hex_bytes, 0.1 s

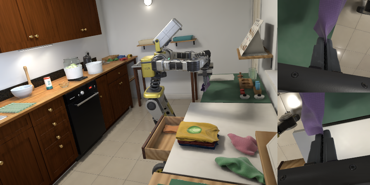R 489 547 1687, 1 100 0, 94 -1 -35, 2. L 568 548 1898, 1 100 0, -94 1 35, 3. Base. Camera 1501, -4 31 95, 99 14 0

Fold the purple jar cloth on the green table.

8047E1821800800800FFF804824820800800800FFF800800800
